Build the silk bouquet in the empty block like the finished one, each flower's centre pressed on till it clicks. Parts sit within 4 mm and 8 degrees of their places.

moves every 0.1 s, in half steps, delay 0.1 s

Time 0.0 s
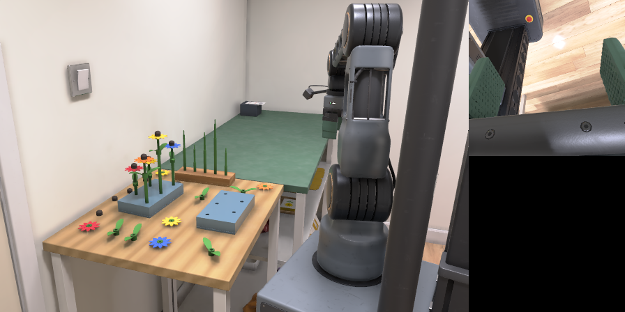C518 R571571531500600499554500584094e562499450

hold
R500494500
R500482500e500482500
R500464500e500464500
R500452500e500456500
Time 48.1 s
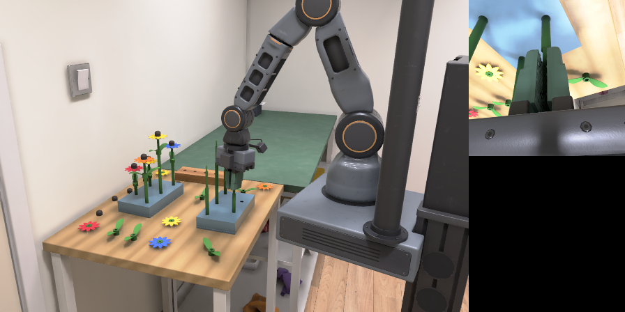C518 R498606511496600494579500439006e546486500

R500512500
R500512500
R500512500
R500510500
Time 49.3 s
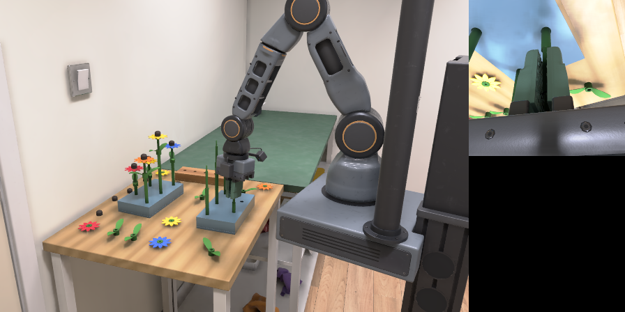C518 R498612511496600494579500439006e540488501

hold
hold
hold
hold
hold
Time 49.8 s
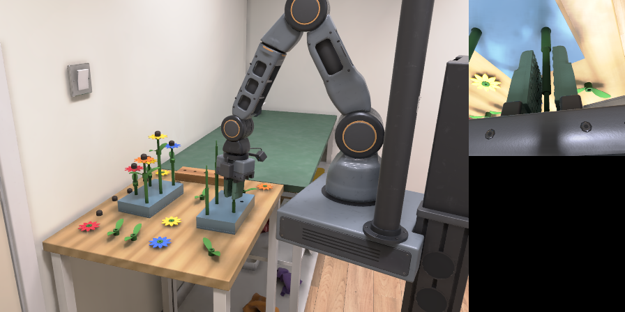C518 R498612511496600494579500439018e540488501

hold
hold
R500484500
R500468500
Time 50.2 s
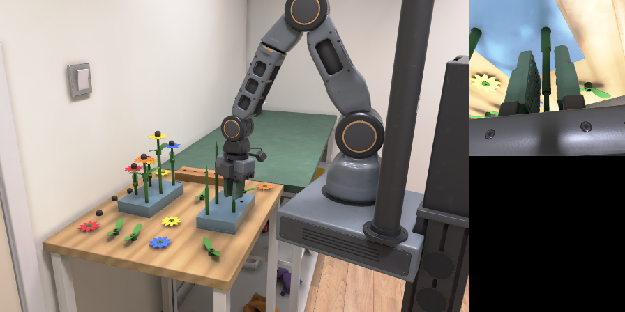C518 R498612511496600494579500439018e540488501

R502446501
R503432503
R510438520500498500500
R517452544500494500504
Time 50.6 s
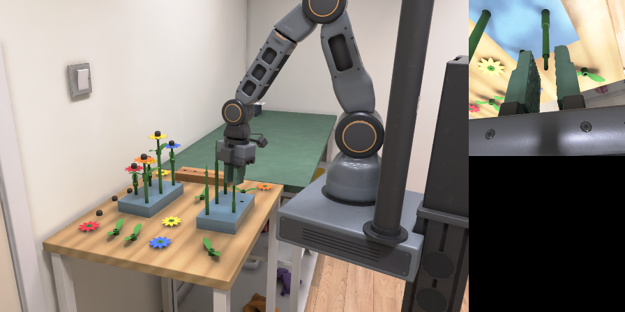C518 R498600512495600494579500439018e550484499

R522460571500488500500
R525462593500484500500
R520470606501480498500
R513478610501476498500
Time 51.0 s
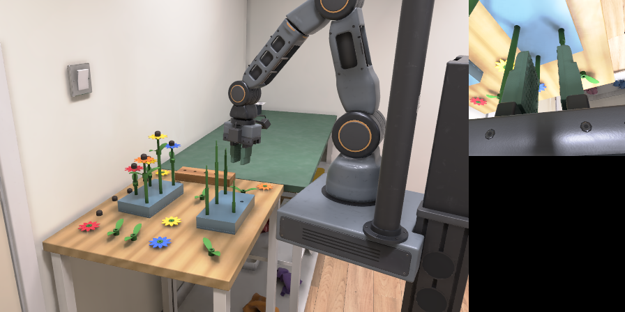C518 R503591529495600493585500447022e558482500

R503488613501476498500
R494496614503476499500
R484506613503474499500
R476514612502474501500
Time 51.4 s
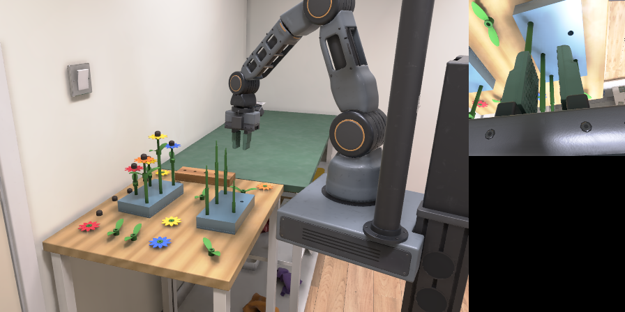C518 R503588553498600493593500463022e554485509

R468522612500476500500
R465526608500478500500
R461528601502480501500
R462528586502484501500
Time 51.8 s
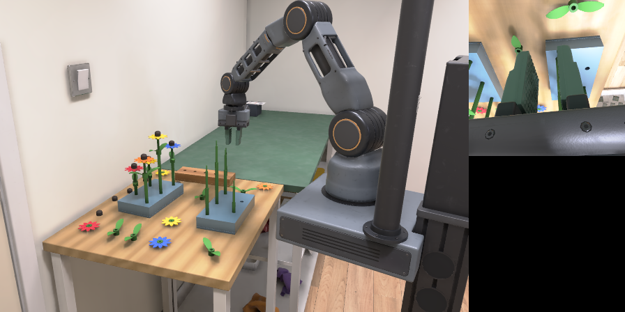C518 R497593576499600492598500480022e545494525

R470522564503490499500
R480516540
R490508518502498501500
hold
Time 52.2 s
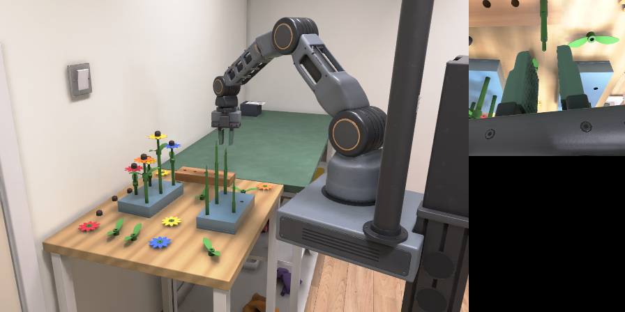C518 R491597588500600493599499486022e538504534

hold
R500500500
R500502500
R500518500
R500540500
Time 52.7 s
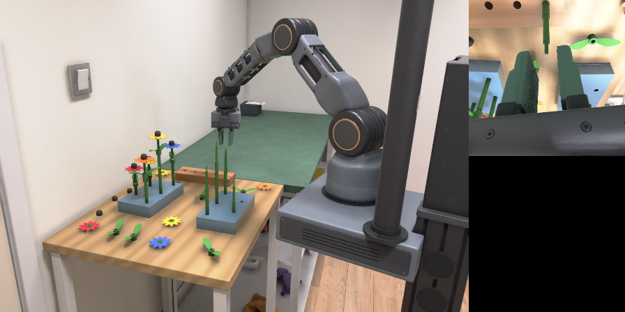C518 R491597588499600493599500486022e538504535

R500558500
R500562500
R500552500
R500534500
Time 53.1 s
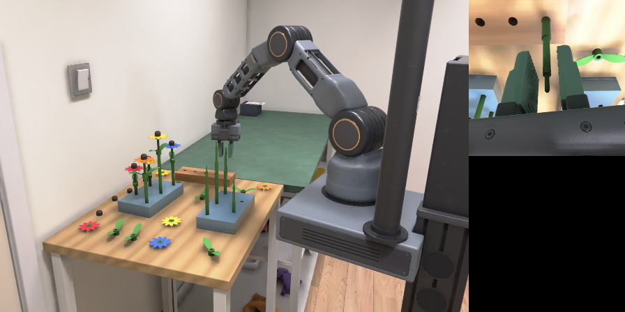C518 R491609588500600493599499486022e535509538

R500514500
hold
hold
R500500500500500500478
hold
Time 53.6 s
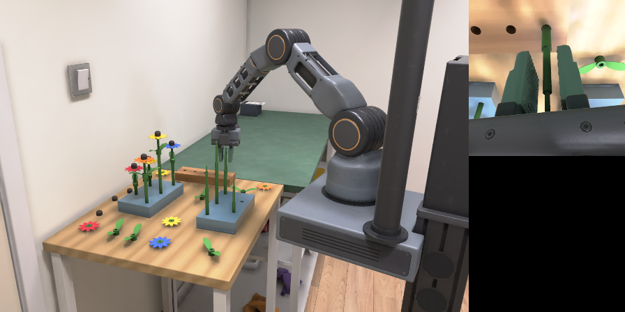C518 R491612588499600493599500486022e534511539

hold
hold
hold
hold
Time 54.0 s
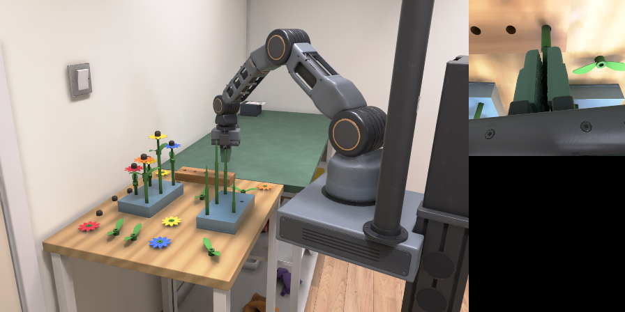C518 R491612588500600493599500486006e534511539

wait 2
R500484500
R500468500
R503450499
R505440493
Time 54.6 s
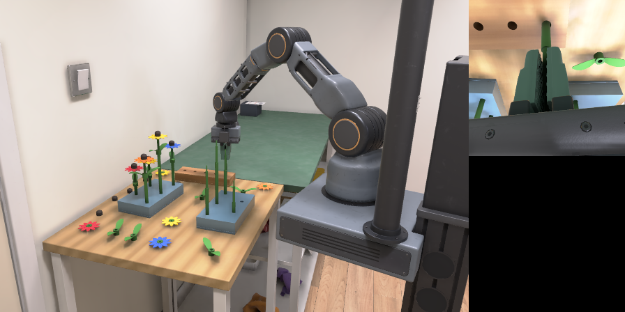C518 R491609588500600493599500486006e535510538

R516444472500496500500
R529456447500490500500
R536466419498486499500
R536476400498482499500
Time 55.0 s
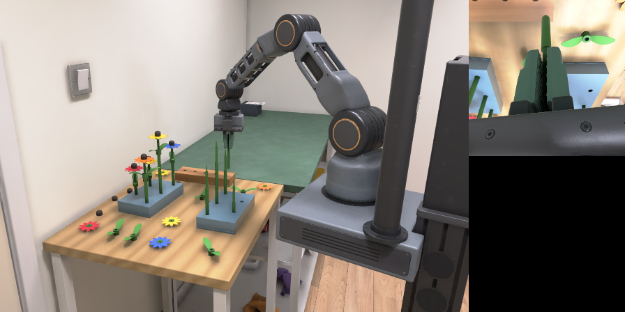C518 R495597582499600493599500490006e540500531

R530490388500480500500
R525502384500478500500
R520514382498476499500
R514522386498478499500
